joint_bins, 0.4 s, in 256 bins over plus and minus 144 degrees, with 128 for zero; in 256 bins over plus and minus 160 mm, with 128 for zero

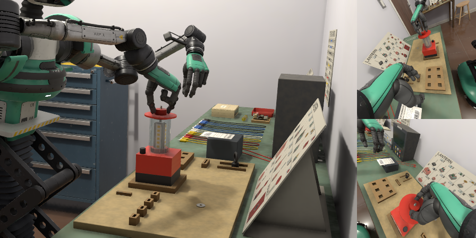R joints 116 53 -104 118 89 -47 44, 473 -47 228, -15 25 -96, 87 49 -1, 15, tips 15 25 124, 16 65 125, 6 45 63, -10 43 56, -22 42 51. L joints 49 59 -17 99 100 -94 -32, 466 283 236, -15 -8 -99, -45 89 0, 44, tips 15 -17 124, 24 -76 126, 6 -77 125, -10 -40 66, -21 -39 60. Torso joints 224. Base. Camera 800 -1215 438, -23 95 -19, 97 24 4

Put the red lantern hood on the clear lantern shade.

128 128 128 128 127 128 128 1 128 128 128 128 128 128 128 128 128 128 128 128 128 128 128 128 128 128 128 128 128 128 117 128 128 128 128 128 128 128 128 128 128 128 128 128 128 128 128 128 128 128
